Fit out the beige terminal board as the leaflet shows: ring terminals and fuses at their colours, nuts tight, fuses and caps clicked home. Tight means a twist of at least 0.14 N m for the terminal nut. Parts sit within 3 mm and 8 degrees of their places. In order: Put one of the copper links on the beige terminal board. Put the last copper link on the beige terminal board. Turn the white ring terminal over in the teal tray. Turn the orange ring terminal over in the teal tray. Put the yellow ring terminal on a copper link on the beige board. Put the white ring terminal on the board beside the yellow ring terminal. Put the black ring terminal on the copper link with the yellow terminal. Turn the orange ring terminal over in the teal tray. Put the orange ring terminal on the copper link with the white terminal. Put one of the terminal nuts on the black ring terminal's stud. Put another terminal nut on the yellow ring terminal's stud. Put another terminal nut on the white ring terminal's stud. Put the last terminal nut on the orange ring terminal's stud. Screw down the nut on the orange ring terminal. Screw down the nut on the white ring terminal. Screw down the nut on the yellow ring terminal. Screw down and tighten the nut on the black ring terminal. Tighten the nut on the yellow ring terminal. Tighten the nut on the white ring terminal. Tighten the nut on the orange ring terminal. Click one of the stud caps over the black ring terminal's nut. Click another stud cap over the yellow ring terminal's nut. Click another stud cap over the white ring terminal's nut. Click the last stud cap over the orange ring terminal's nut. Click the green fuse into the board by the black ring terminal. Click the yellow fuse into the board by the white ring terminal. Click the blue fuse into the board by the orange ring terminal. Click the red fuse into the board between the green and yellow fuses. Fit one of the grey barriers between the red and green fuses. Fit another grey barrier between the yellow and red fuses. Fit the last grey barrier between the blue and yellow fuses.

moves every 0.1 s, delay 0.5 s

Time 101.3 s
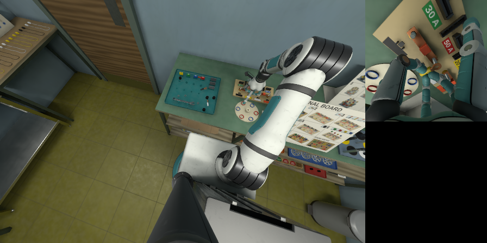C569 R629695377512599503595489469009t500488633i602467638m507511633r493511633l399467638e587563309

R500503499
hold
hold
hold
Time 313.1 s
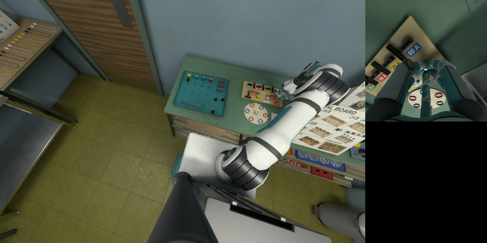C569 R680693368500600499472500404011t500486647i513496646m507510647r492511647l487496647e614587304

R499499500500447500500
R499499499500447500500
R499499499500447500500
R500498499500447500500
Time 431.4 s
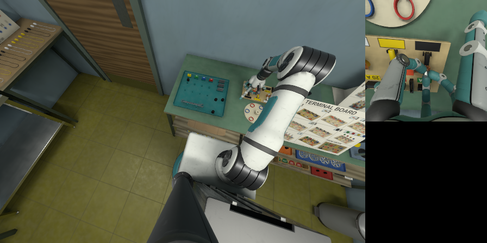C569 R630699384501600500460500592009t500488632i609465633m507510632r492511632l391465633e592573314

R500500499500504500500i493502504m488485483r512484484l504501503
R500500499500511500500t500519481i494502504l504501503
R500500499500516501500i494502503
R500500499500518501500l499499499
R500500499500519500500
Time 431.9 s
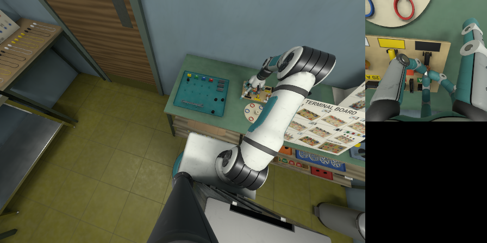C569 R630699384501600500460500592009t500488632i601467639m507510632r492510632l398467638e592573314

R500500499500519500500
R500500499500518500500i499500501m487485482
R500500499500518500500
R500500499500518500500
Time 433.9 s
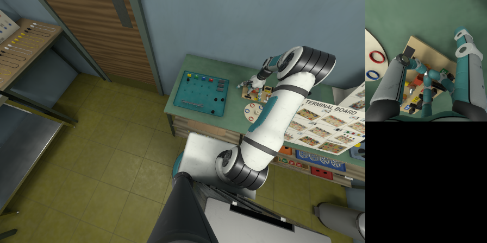C569 R630699384501600500562499578009t500488632i589471645m509508632r495512632l404468642e592573314

R500500499t500498500m501501499
Rt500496500i503499498m502503500r497503500l498499498
Rt500493500i510497495m503506500r495504500l493498495
Rt500495500i513496492m501505500r495503500l491497494
Rt500498500i513496492l485495489
Ri507498494r498500500l489497491
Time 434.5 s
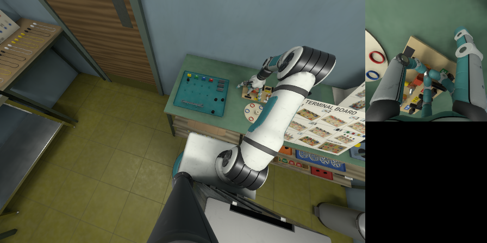C569 R630699384500600500563500578011t500487632i589471645m510509633r495513632l404469643e592573314

Ri507498494m499501500l494498495
Ri511496491l496499497
Ri511496490r499499500
hold
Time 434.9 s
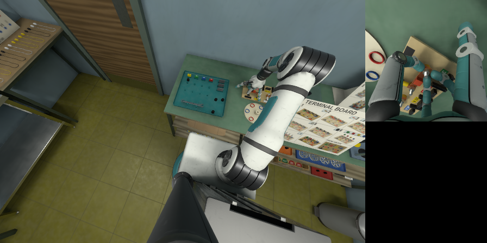C569 R630699384500600500563500578021t500481632i599468641m512514632r491516632l403468642e592573314

Ri504499496r499499501l496499497
Rr498499501l496499497
Rl496499496
Ri502499498l497499497
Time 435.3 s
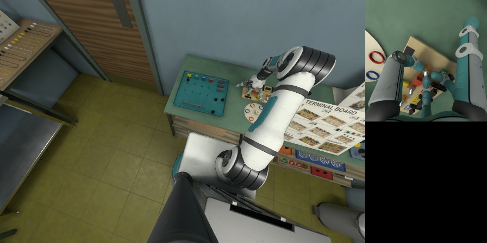C569 R630699384500600500563500578022t500481632i604466637m511515632r490516632l395466636e592573314

Ri502499498l496499497
Ri505499496
Ri503499498l498499497
Ri504499496
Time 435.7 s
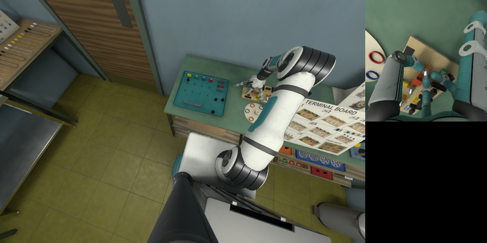C569 R630699384500600500562500578022t500481632i608465633m511515632r489516633l390464632e592573314

R502493498500499500500i503499497r498499500
R504482497500497500500l499500500
R516476494500487500500l500500501
R532479489500473500500r501500500l500500501
R539486487500468500500r501501500
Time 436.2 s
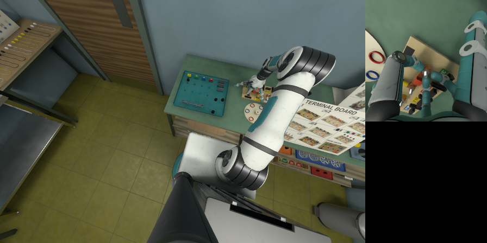C569 R630699384500600500562500578022t500481632i610464632m511515632r489516633l388464629e592573314

R533490489500473500500
R520493493499483500500l499500499
R508496497499493500500
R501499499500498500500
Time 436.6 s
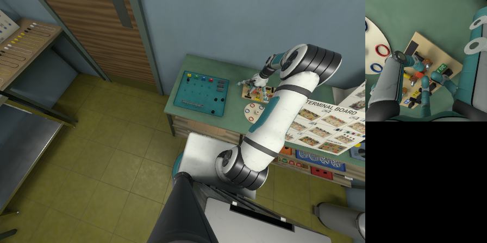C569 R634693383501600500555499583022t500481632i613463629m511515632r487514633l386463628e592570311

hold
R500499499l498499498
R500504499500499500500
R499513500500495500500
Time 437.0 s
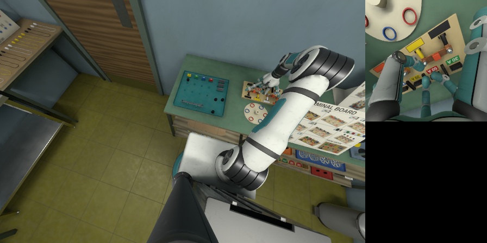C569 R647688379500600500520500598022t500481632i613463629m511515632r488515633l388464630e598570308

R499518500500494500500l500500499
R499517500
R500514499l500500499
R500511499l498499498
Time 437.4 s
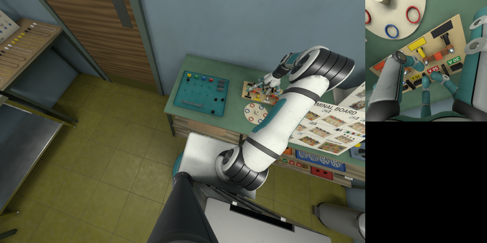C569 R647688379500600500518500598022t500481632i613463629m511515632r488515633l388464630e598570308

R500508499l498499498
R500503499
Rl496499496
Rl496499496
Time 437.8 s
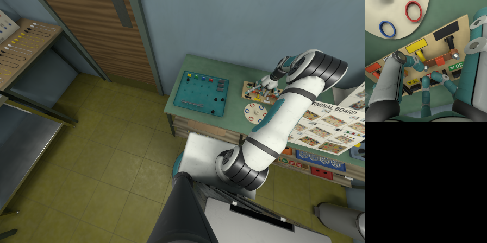C569 R647695379500600500512500599022t500481632i613463629m511515632r488515633l389464631e599574310

hold
Rt500503500m498497500r503497499l497499497
Rt500504500m497496500r503496499
Rt500504500r503496500
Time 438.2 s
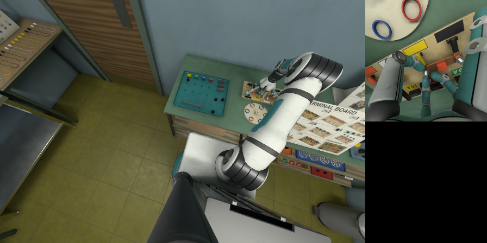C569 R647699379500600500512500599022t500481632i613463629m511515632r488515633l391464632e600577311

Rt500504500m497496500r503496500
Rt500504500m497496500r503496500
Rt500504501m497496500r501500500
Rt500503498i499500500m498497497r502497497
R499500499t500511490i496501504m493491490r507491490l500501500
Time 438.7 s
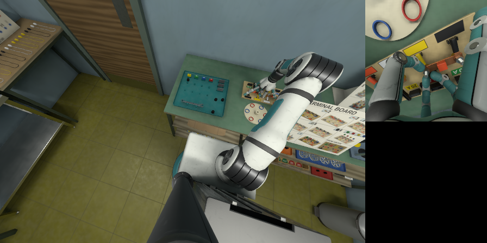C569 R647699379500600500512500599016t500484632i613463629m509513633r491513632l390464632e600576311

Rt500517482i494502505m489485483r511485484l503501502
Rt500515486i494502505m491487487r510487488l506502505
Ri494502505l505502504
Rt500516485i494502505r510486487l504502503
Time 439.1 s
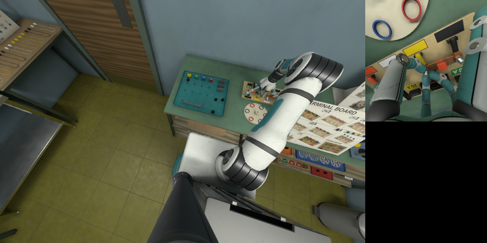C569 R647699379500600500512500599010t500487633i613463629m507510634r492511633l390464632e600576311

Rt500517483i494502504m489485484r511485485
Rt500519481i494502504m488484483r512484483l501501501
R500500499501503500500i494502504
R500500499501510500500i493502504
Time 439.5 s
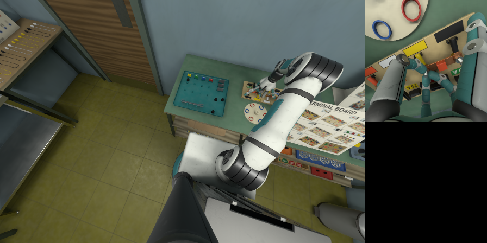C569 R647699379500600500513500599009t500488632i606465635m507510632r492510632l396466637e600576311

R500500499500516500500
R500500499500518500500i495502503
R500500499500518500500i495502502m488484482
R500500499500519500500
